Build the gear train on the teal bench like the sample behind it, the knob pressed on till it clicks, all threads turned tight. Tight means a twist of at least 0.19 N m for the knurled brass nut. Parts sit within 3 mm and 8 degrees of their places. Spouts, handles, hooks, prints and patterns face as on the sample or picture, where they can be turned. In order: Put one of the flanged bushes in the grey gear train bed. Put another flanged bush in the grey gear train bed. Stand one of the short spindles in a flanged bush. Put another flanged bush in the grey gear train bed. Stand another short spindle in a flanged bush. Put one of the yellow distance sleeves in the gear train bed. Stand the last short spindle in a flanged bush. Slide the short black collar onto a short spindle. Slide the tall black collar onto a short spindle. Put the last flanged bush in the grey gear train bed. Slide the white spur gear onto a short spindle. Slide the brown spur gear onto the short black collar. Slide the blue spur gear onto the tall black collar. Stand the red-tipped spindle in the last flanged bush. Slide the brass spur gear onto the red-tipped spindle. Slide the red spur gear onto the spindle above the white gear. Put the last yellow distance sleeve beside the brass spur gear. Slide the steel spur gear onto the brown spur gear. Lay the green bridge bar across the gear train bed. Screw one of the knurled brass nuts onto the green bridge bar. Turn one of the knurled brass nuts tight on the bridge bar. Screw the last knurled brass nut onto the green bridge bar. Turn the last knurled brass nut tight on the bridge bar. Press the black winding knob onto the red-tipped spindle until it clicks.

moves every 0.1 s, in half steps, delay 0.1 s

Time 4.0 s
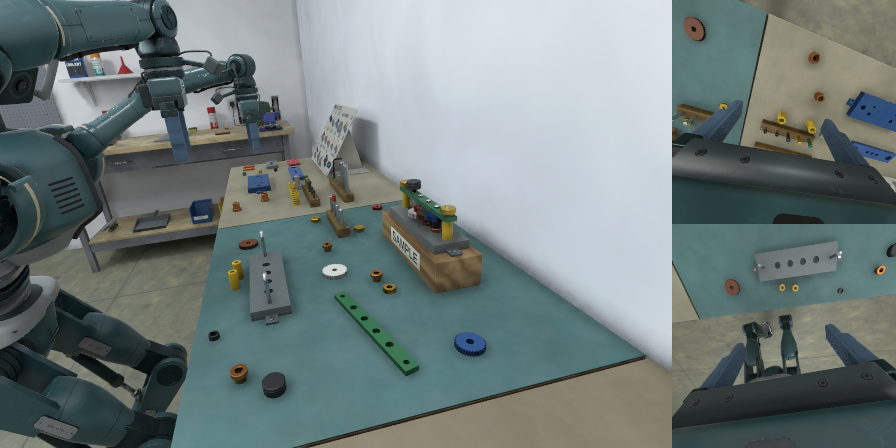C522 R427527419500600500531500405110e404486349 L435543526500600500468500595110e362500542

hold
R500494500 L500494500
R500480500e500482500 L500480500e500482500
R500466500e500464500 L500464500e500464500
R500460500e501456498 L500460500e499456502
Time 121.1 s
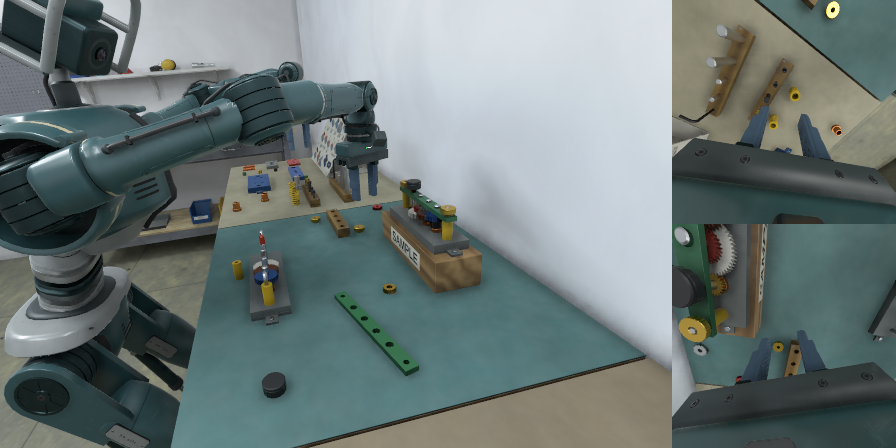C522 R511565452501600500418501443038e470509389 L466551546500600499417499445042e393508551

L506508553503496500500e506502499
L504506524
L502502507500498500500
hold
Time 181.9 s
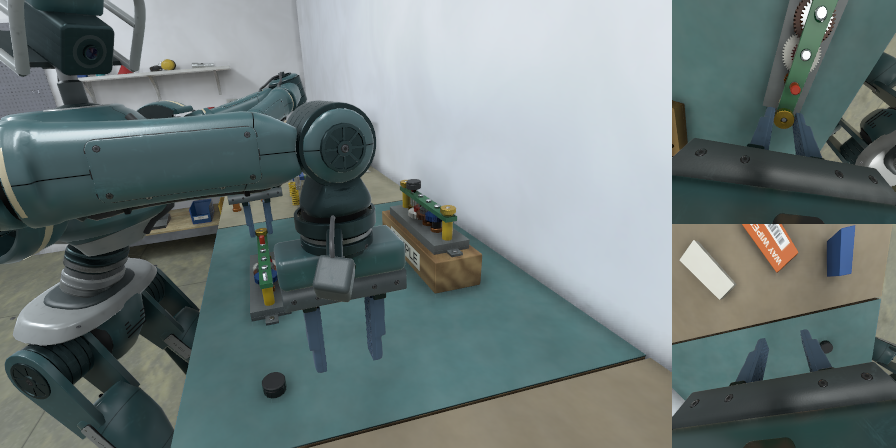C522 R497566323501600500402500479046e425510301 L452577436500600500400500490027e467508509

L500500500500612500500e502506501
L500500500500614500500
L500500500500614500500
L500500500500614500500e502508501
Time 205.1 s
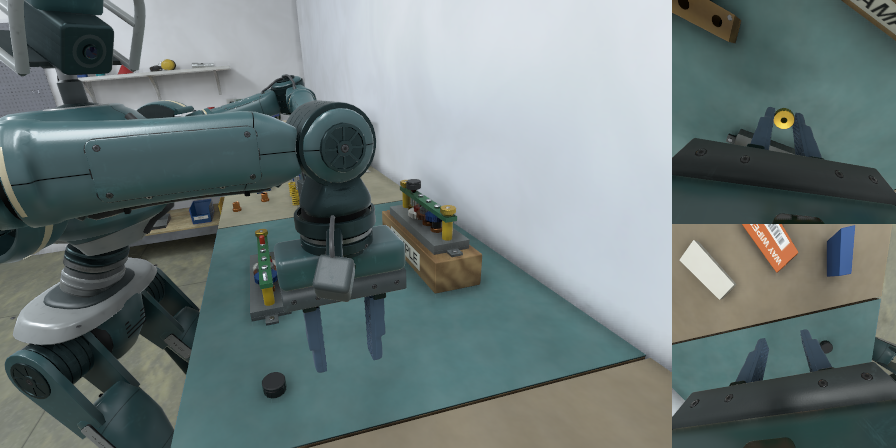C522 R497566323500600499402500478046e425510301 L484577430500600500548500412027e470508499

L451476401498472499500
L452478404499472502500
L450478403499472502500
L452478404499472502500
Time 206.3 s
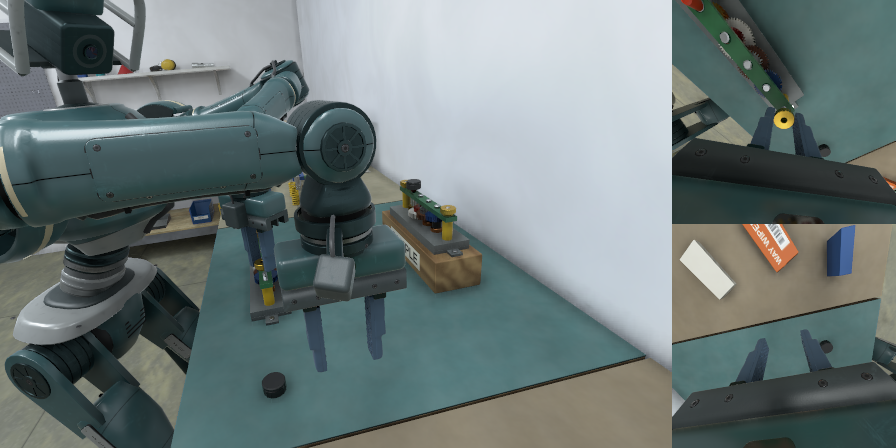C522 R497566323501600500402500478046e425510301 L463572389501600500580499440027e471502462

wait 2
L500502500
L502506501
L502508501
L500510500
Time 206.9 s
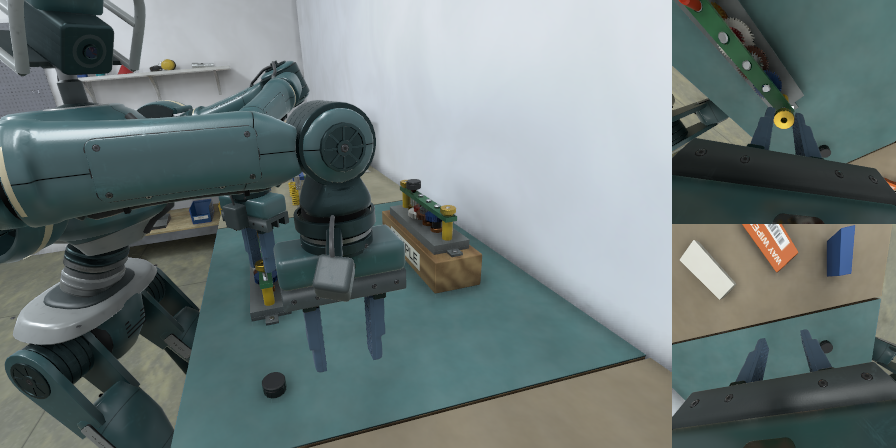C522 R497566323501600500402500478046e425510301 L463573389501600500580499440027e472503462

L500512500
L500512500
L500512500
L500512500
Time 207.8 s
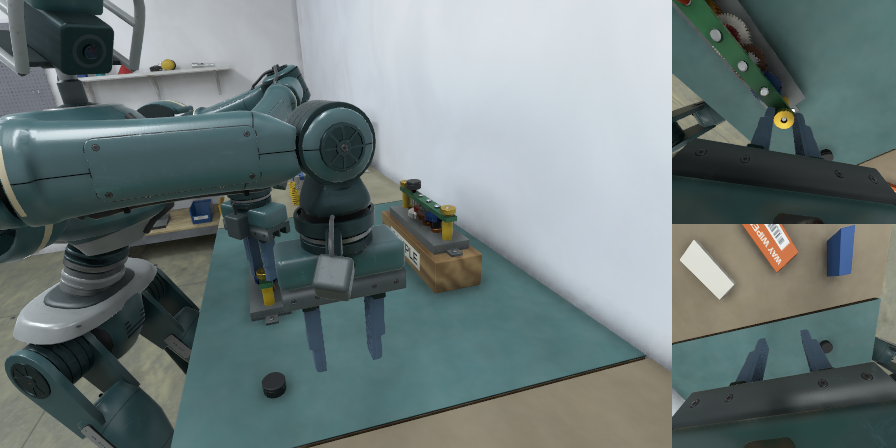C522 R497566323501600500402500478046e425510301 L463577389501600500580499440027e472504461

L500502500500546500500
L500502500500588500500
L500502500500610500500e505514504
L500502500500614500500
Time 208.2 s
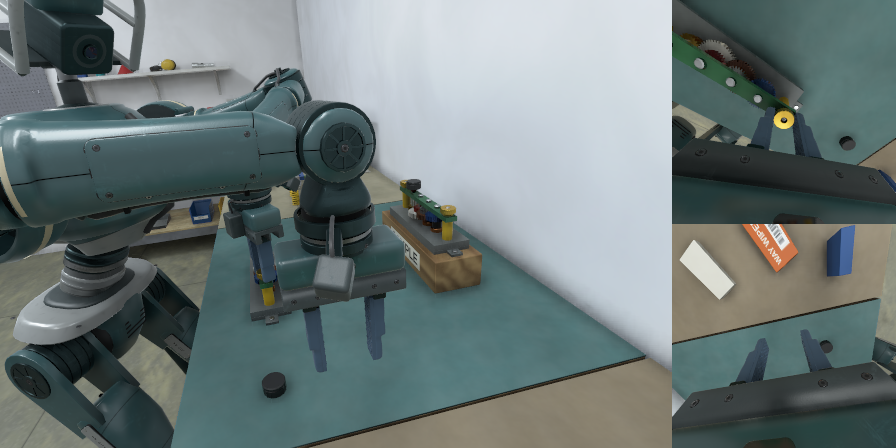C522 R497566323501600499402500478046e425510301 L463577389501600500538499408027e473507462

L500502500500614500500
L500502500500616500500
L500502500500616500500
L500502500500614500500
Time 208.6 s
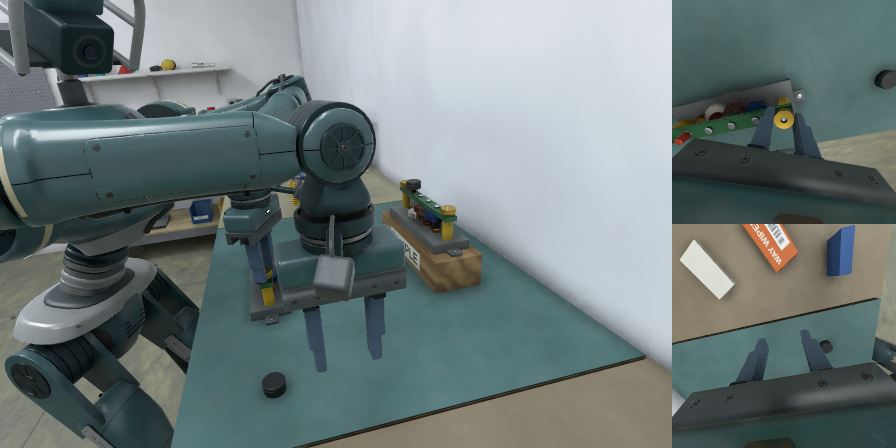C522 R497566323501600500402500478046e425510301 L463577389500600499458500409027e474510462

L500502500500614500500
L500502500500616500500
L500502500500616500500
L500502500500616500500
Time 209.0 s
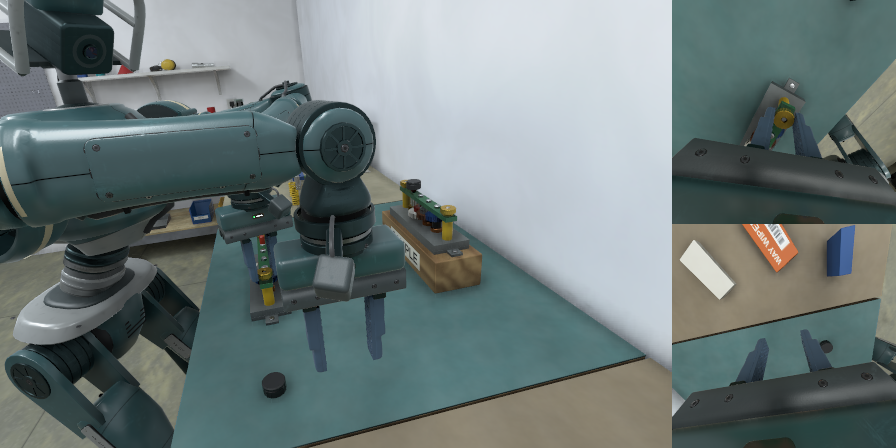C522 R497566323501600500402500478046e425510301 L463577389500600499404500471027e475514463

L500502500500614500500
L500502500500614500500
L500502500500616500500e500502497
L500502500500614500500
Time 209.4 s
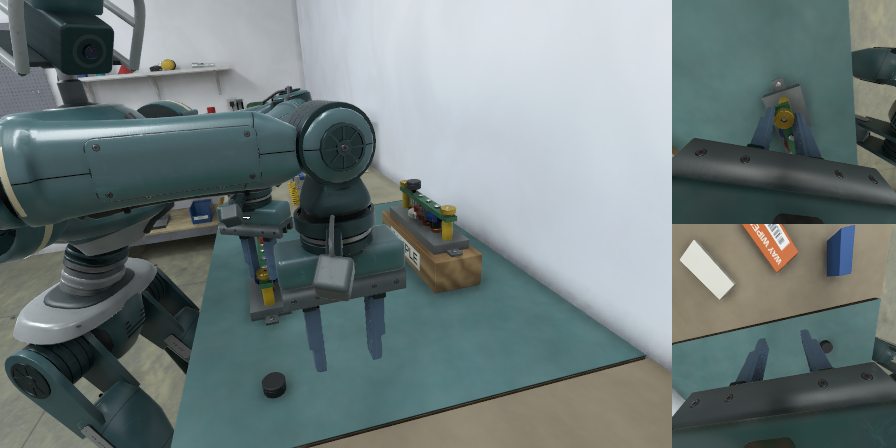C522 R497566323501600499402500478046e425510301 L463577389500600500414500551027e475516463

L500502500501614498500
L500502500500612500500
L500502500500584500500
L500502500500556500500
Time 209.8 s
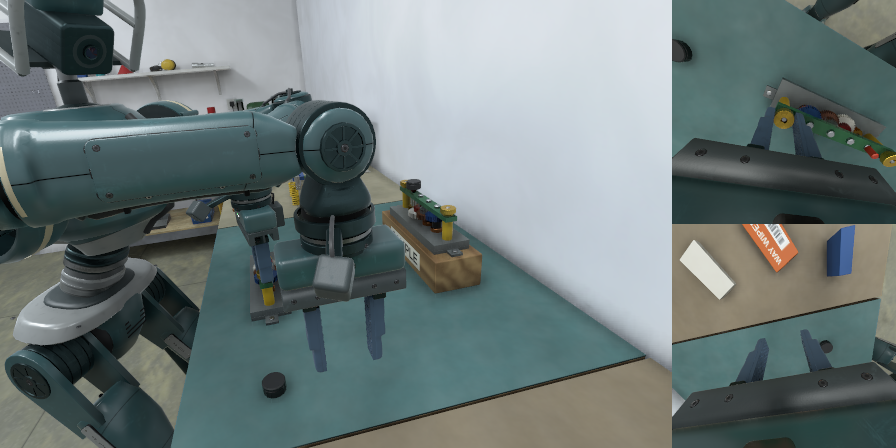C522 R497566323501600500402500478046e425510301 L463577389500600500471500596027e475517463

L500502500500542500500
L500502500500538500500
L500502500500538500500
L500502500500544500500
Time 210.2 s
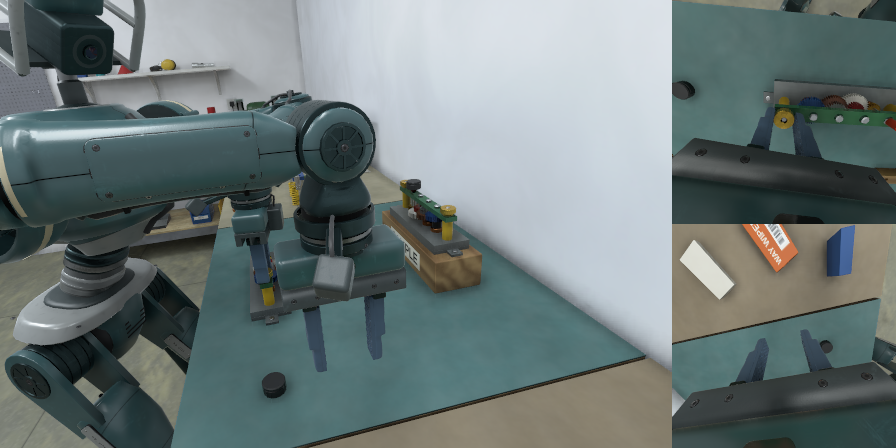C522 R497566323501600499402500478046e425510301 L463577389500600500500500600027e475518463

L500502500500570500500
L500502500500596500500
L500502500500610500500
L500502500500614500500
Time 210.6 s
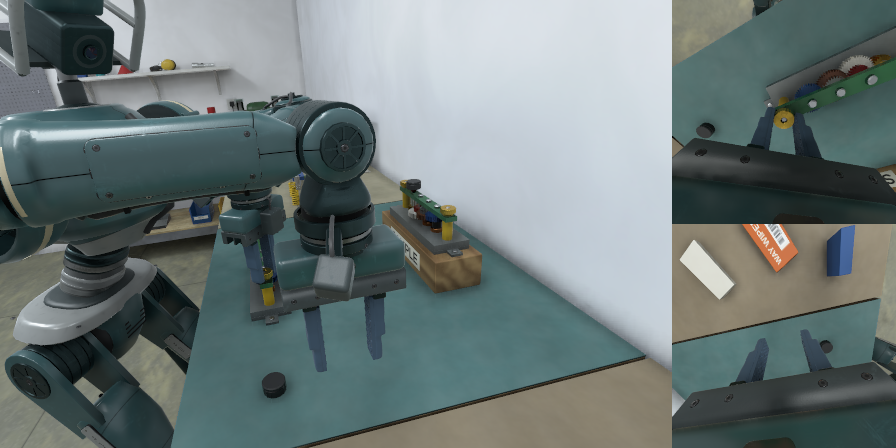C522 R497566323501600499402500478046e425510301 L463577389500600500559500581027e475520463

L500502500500616500500
L500502500500608500500
L500500500500574500500
L500500500500538500500
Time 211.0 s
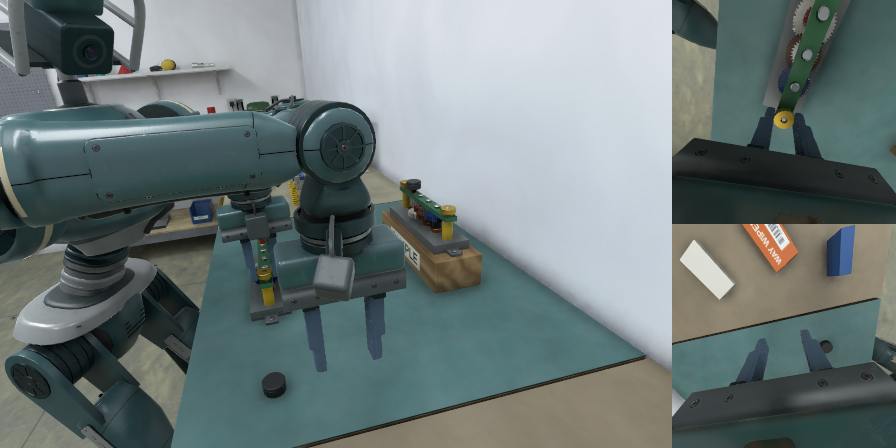C522 R497566323501600500402500478046e425510301 L463577389500600500598500522027e475521463

hold
L500500500500504500500
hold
hold
L500500500500500500510
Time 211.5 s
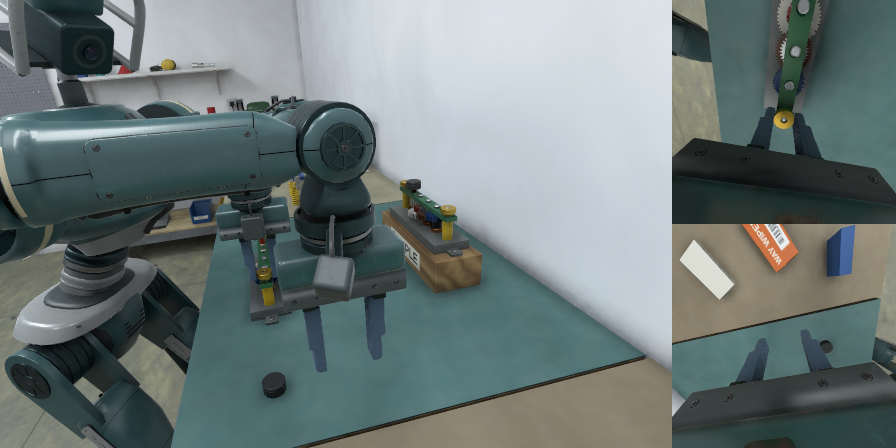C522 R497566323501600500402500478046e425510301 L463577389500600500599500515027e475521463

L500500500500494500508
L500498500500456500500
L500498500500416500500
L500500500500396500500e498486499
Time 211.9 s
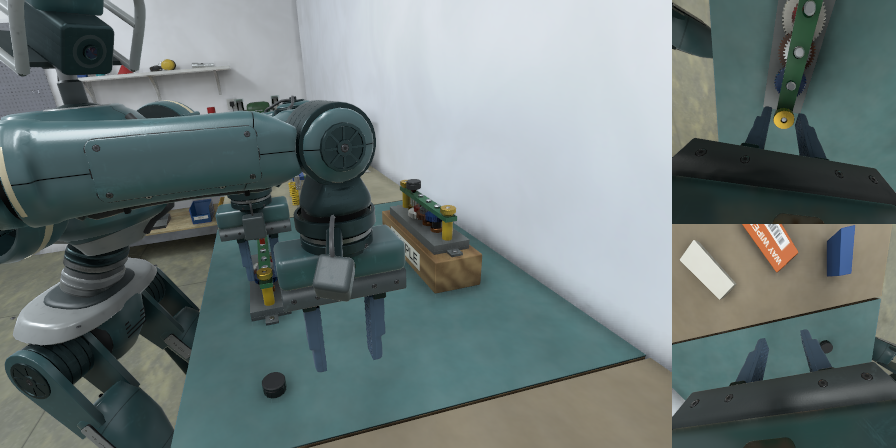C522 R497566323501600500402500478046e425510301 L463577389500600500593500536035e475521463

L500500500500394500500
L500500500500392500500
L500500500500392500500
L500500500500392500500
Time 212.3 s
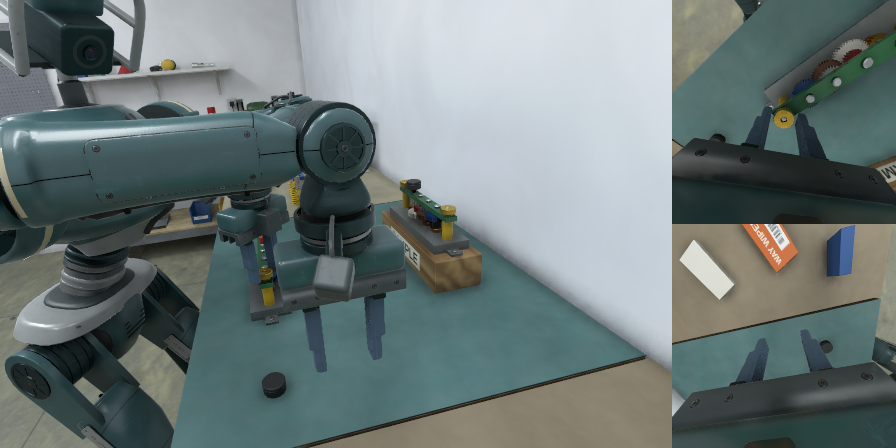C522 R497566323501600500402500478046e425510301 L463577389500600500541500591035e475519463

L500500500498392499500
L500500500498392499500
L500500500500394500500
L500500500499392502500
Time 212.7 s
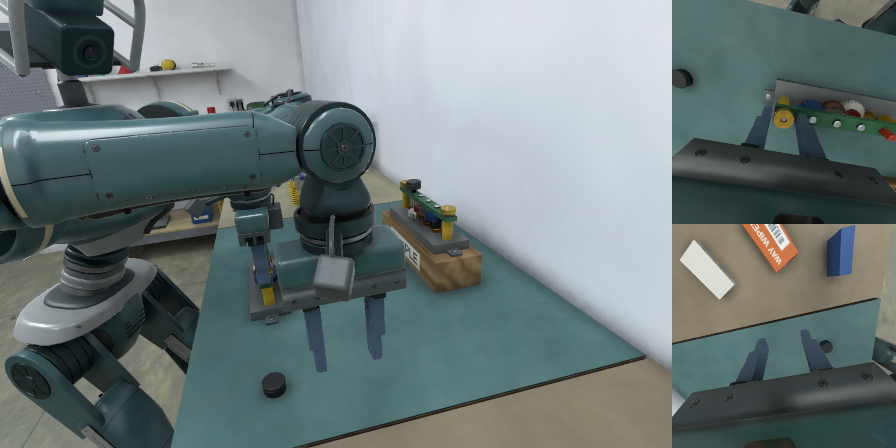C522 R497566323501600500402500478046e425510301 L463577389501600500464501593035e475517463

L500500500500392500500
L500500500500392500500
L498500499500392500500
L500500500500394500500
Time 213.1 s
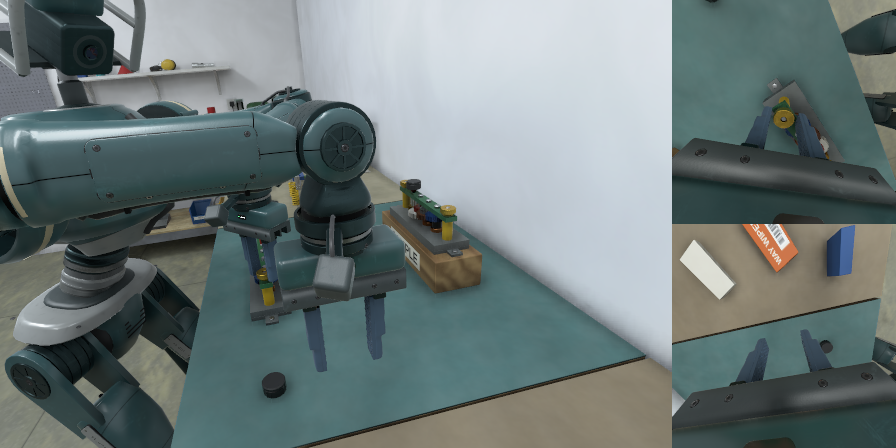C522 R497566323501600500402500478046e425510301 L463577389500600500408500540035e475516463

L500500500500392500500
L500500500500392500500
L500500500500392500500e497482500
L500500500500392500500
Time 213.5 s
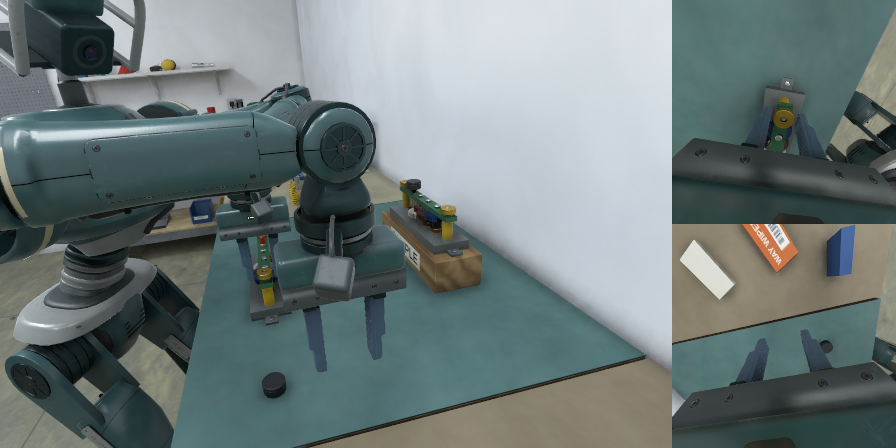C522 R497566323501600500402500478046e425510301 L462577389500600500407500463035e474513462

L500500500500392500500
L500500500500394500500
L500500500500392500500
L500500500500392500500
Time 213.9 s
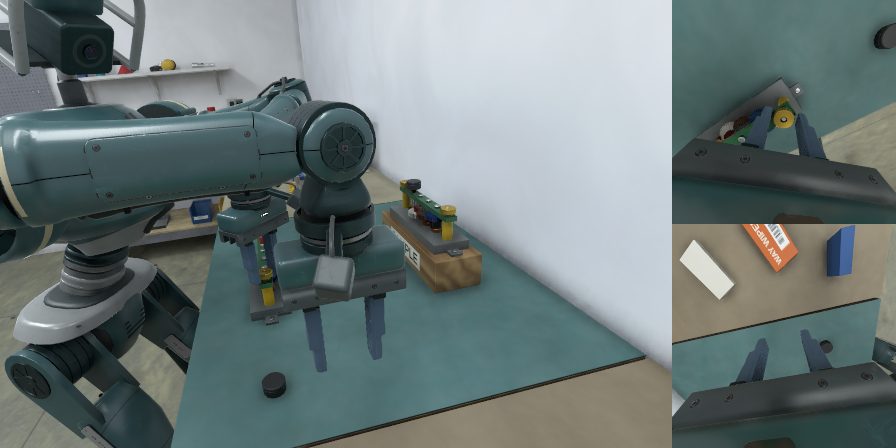C522 R497566323500600499402500478046e425510301 L463577389500600500461500408035e474510462

L500500500500392500500
L500500500500392500500
L500500500500392500500
L500500500500392500500
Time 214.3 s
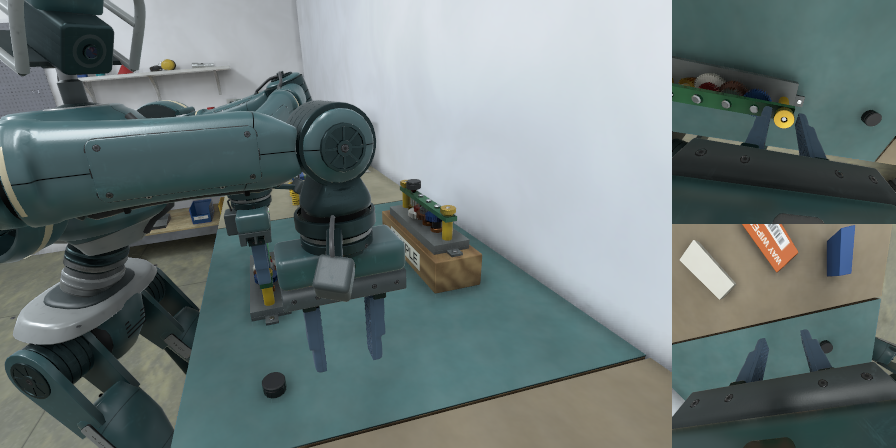C522 R497566323501600500402500478046e425510301 L463577389500600500538500408035e473507462

L500500500500398500500
L500500500500436500500
L502500501500476500500
L500500500
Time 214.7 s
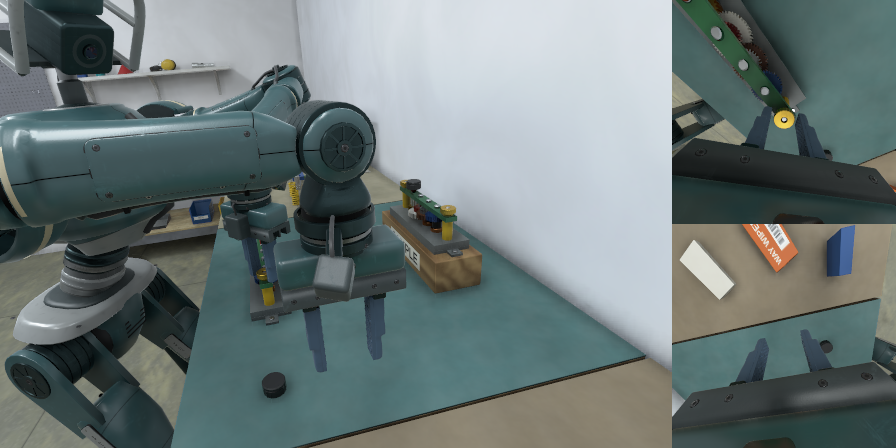C522 R497566323501600500402500479046e425510301 L463577389500600500583499444035e472504461

L500500500500500500488
hold
hold
hold
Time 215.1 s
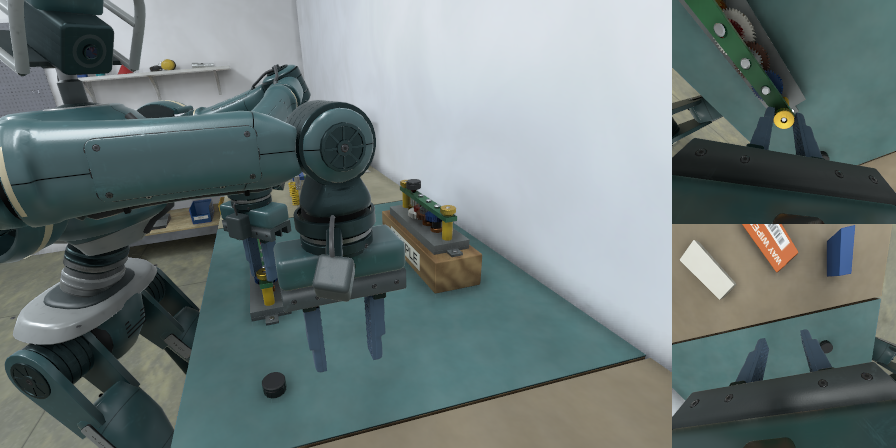C522 R497566323501600500402500478046e425510301 L463577389500600499583499444027e472504461

L500500500500508500500
L500500500500548500500
L500500500500588500500
L500500500500608500500
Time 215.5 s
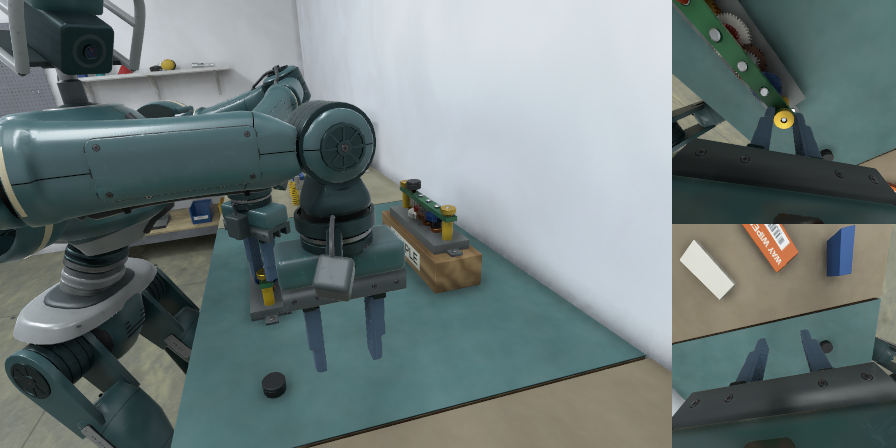C522 R497566323501600500402500478046e425510301 L463577389500600499568499427027e473506462

L500500500500614500500e503510500
L500500500500614500500
L500500500500612500500
L500500500500614500500
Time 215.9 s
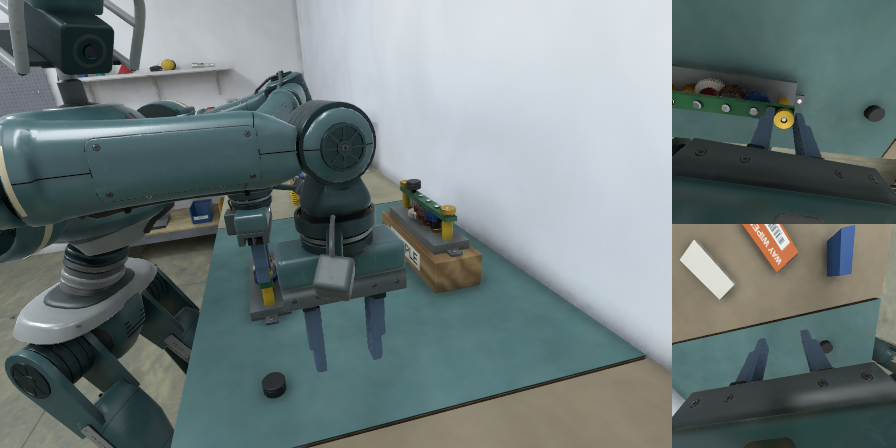C522 R497566323501600500402500478046e425510301 L463577389500600500492500400027e473509462

L500500500500614500500
L500500500500614500500
L500500500500614500500
L500500500500614500500
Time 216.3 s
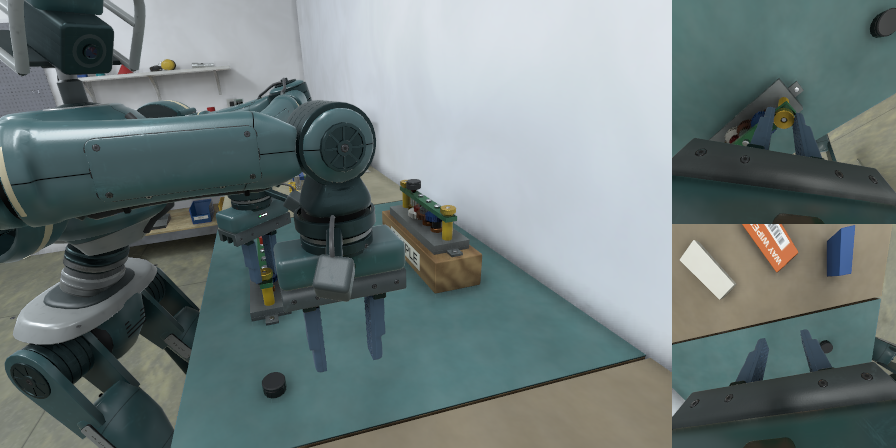C522 R497566323501600500402500478046e425510301 L463577389500600500421500439027e474513462

L500500500500614500500
L500500500500614500500
L500500500500614500500
L500500500500612500500
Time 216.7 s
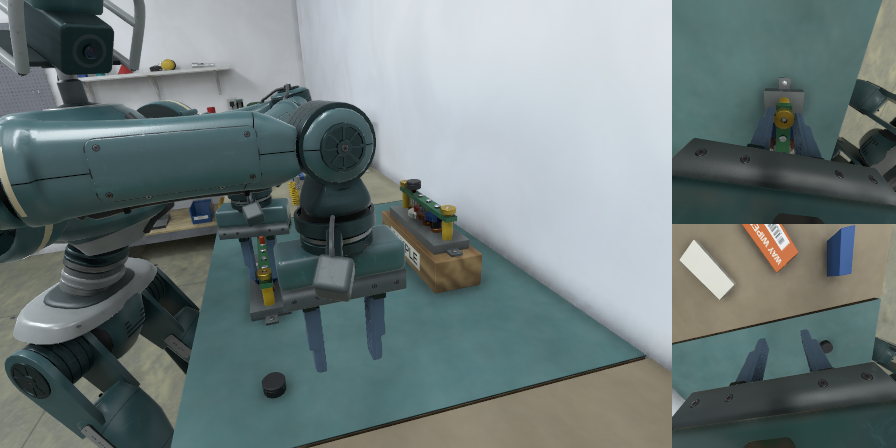C522 R497566323501600500402500478046e425510301 L463577389500600500402500517027e475516462

L500500500500614500500
L500500500500614500500
L500500500500614500500
L500500500500614500500e500502500
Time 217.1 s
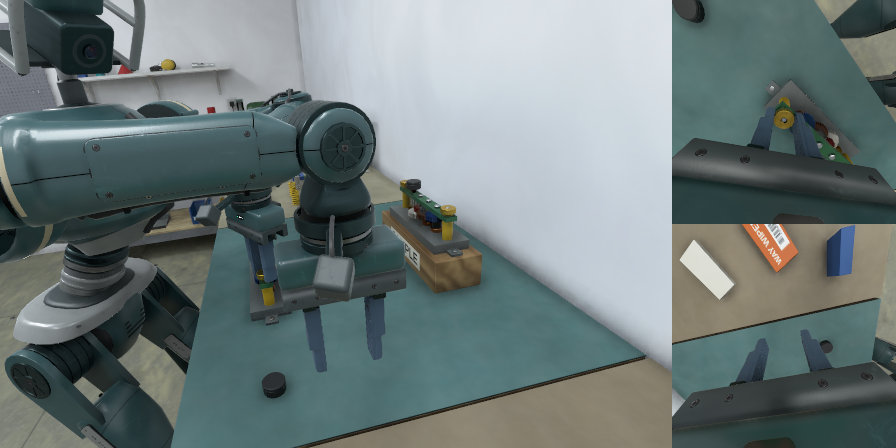C522 R497566323501600500402500478046e425510301 L463577389500600500446500584027e475518463

L500500500500614500500
L500500500500614500500
L500500500500614500500
L500500500500614500500
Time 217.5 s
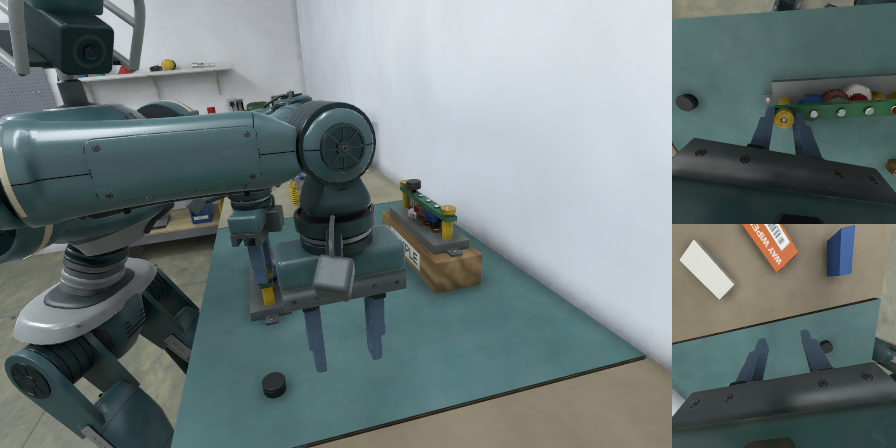C522 R497566323501600500402500478046e425510301 L463577389500600500527500596027e475519463

L500500500500612500500
L500500500500614500500
L500500500500608500500
L500500500500584500500
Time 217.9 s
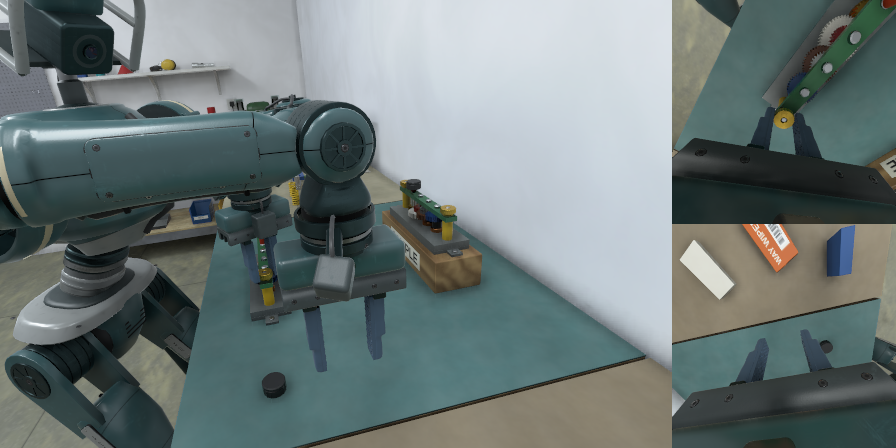C522 R497566323501600500402500478046e425510301 L463577389500600500589500545027e475521463

L500500500500558500500
L500500500500528500500
L500500500500510500500
hold
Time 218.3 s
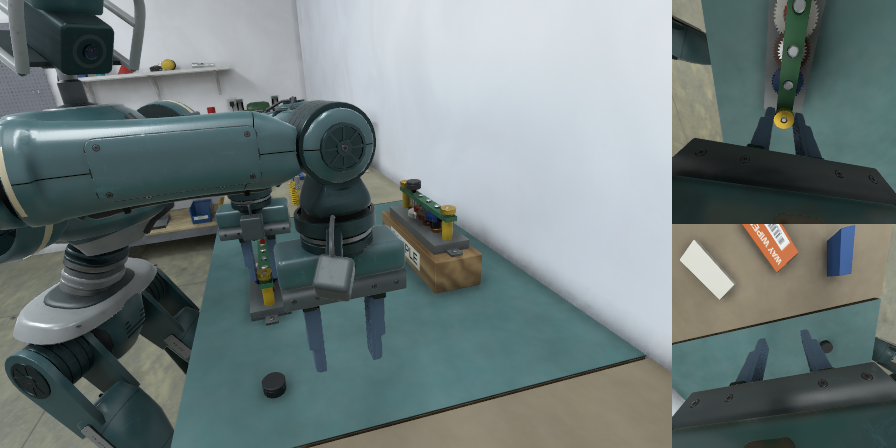C522 R497566323501600500402500478046e425510301 L463577389500600500599500511027e475522463

hold
L500500500500500500510
L500500500500500500508
hold
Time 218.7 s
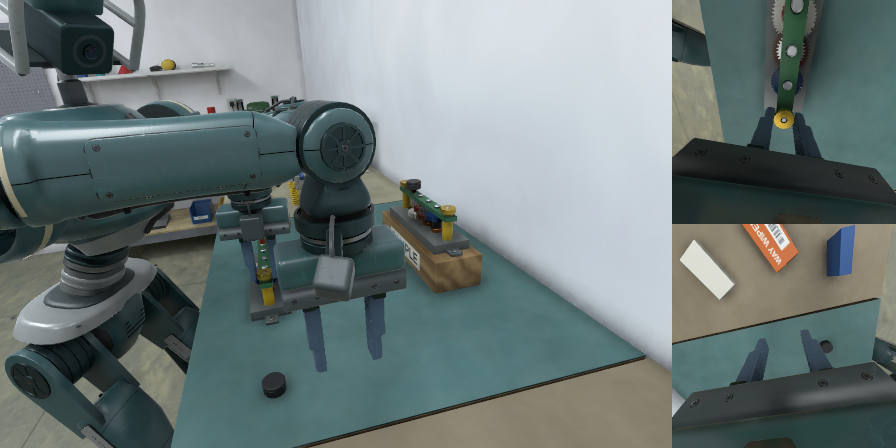C522 R497566323501600500402500478046e425510301 L463577389500600500599500510034e475522463

hold
L500500500500492500500
L500500500500454500500
L500500500500416500500
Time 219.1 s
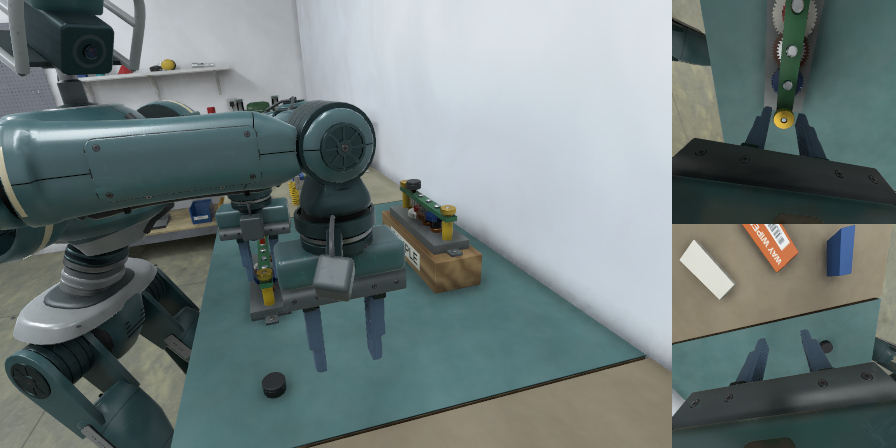C522 R497566323501600500402500478046e425510301 L463577389500600500599500516035e475522463

L498500499500396500500
L498498499500392500500e498484499
L500498500500390500500
L502500501500390500500
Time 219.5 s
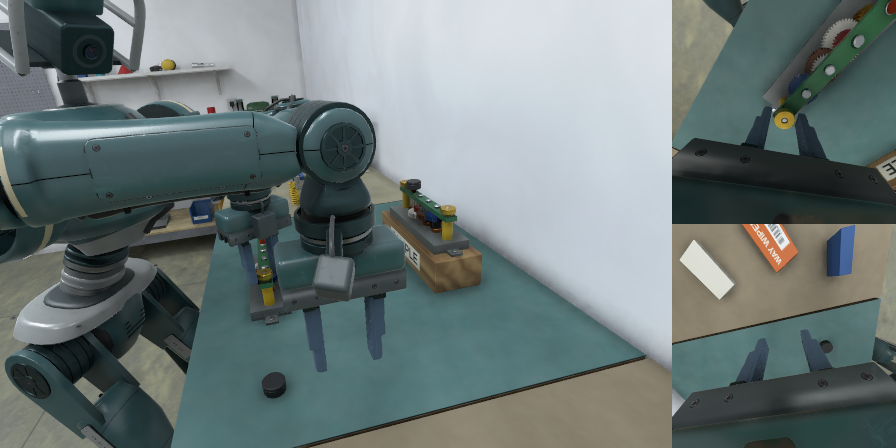C522 R497566323501600500402500478046e425510301 L463577389501600500561500579035e475519463

L500502500499392502500
L500500500500392500500
L500500500500392500500
L500500500500392500500
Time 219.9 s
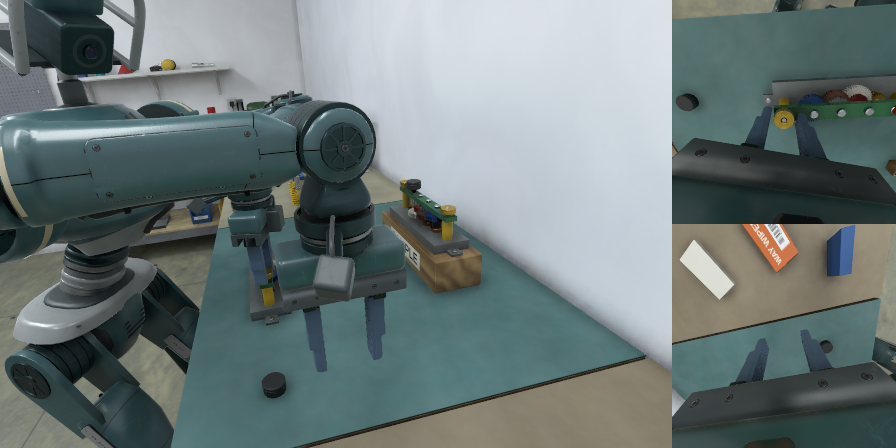C522 R497566323501600499402500478046e425510301 L463577389500600500485500599035e475518463

L502500501500392500500
L500500500500390500500
L500500500500390500500
L500500500500392500500
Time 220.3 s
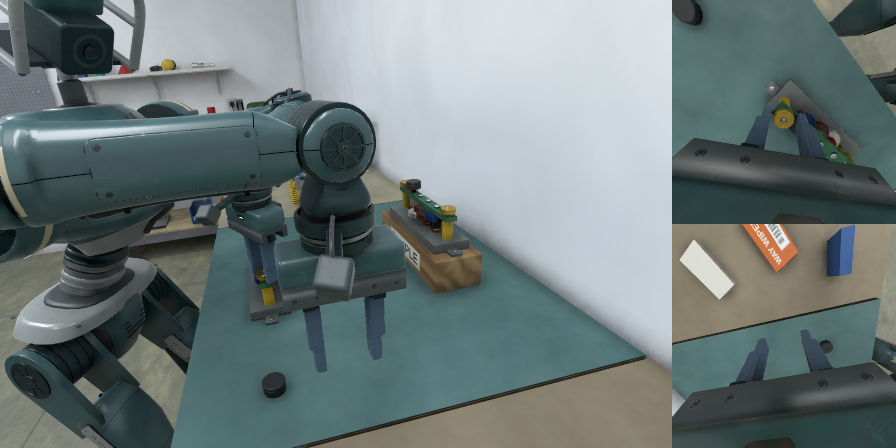C522 R497566323501600500402500478046e425510301 L463577389500600500419500559035e475516463

L500500500500392500500
L500500500500392500500
L500500500500392500500
L500500500500392500500e497482497
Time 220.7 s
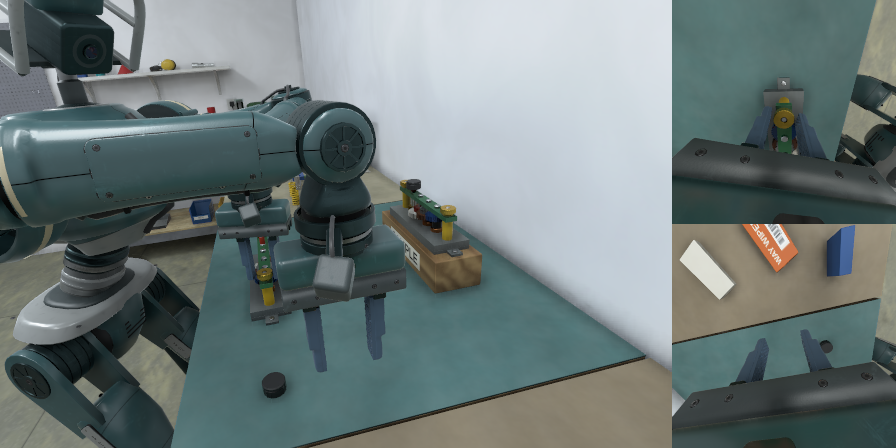C522 R497566323501600500402500478046e425510301 L463577389500600500401500483035e475515463

L500500500500390500500
L500498500500392500500
L500500500500392500500
L500500500500392500500
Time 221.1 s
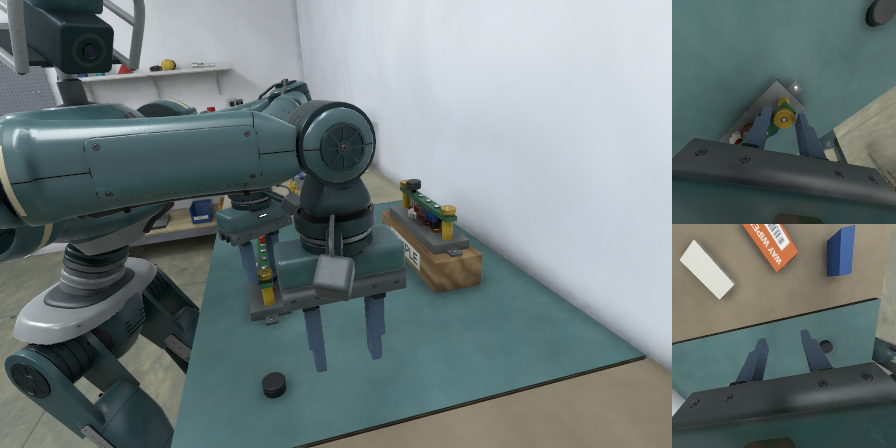C522 R497566323501600499402500478046e425509301 L463577389500600499443500418035e474511462

L500500500500392500500
L500500500500390500500
L500500500500390500500
L500500500500392500500
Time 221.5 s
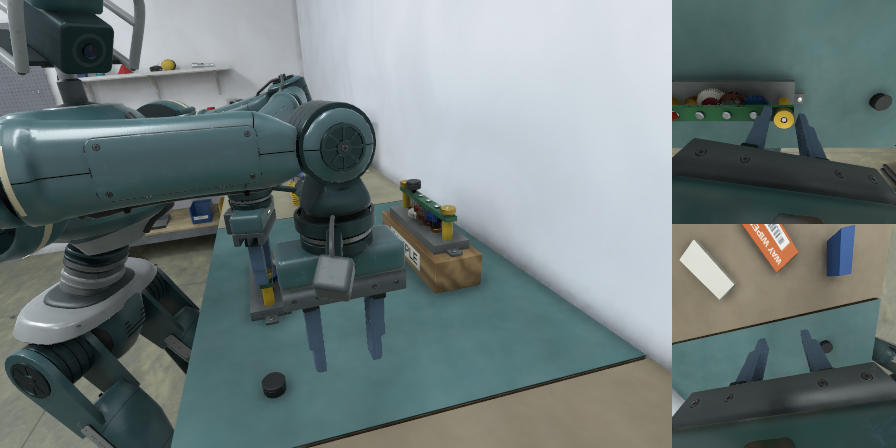C522 R497566323501600500402500478046e425509301 L463577389500600499520499402035e473508462

L500500500500392500500
L500500500500398500500
L500500500500434500500
hold
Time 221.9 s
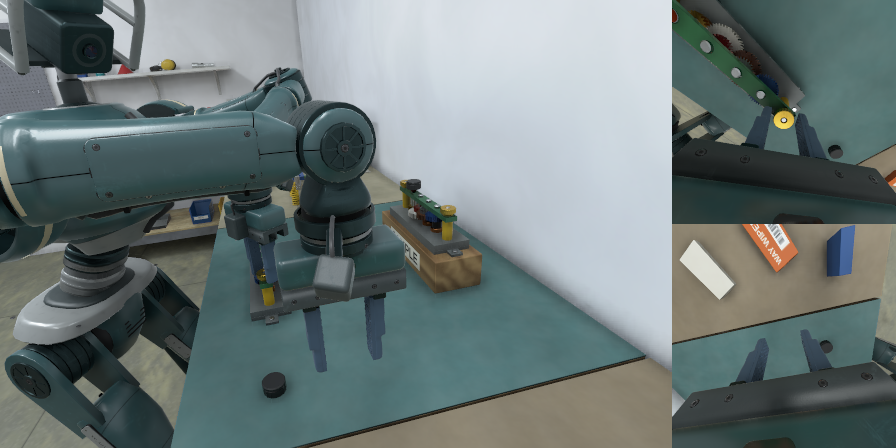C522 R497566323501600500402500478046e425509301 L463577389501600499581499441035e472505461

hold
L500500500500500500488
hold
hold
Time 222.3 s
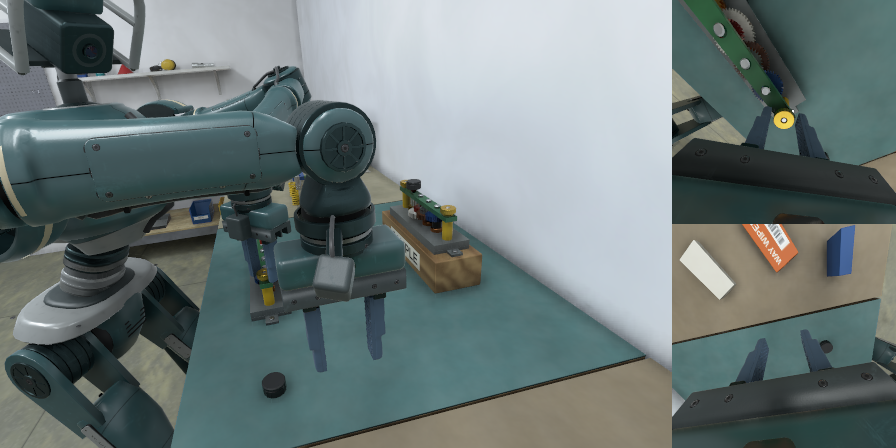C522 R497566323501600500402500478046e425509301 L463577389500600499583499445028e472505461

hold
L500500500500508500500
L500500500500546500500
L500500500500588500500
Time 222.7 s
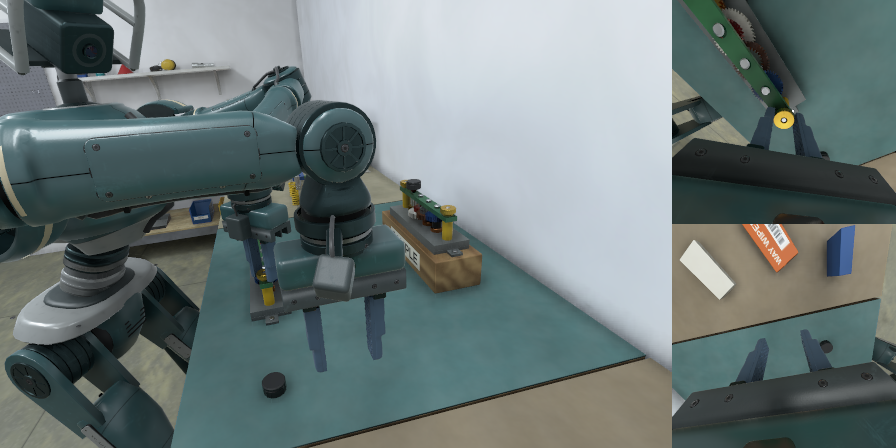C522 R497566323501600500402500478046e425509301 L463577389501600499580499440027e473506462

L500500500500610500500
L500500500500614500500
L500500500500614500500
L500500500500614500500
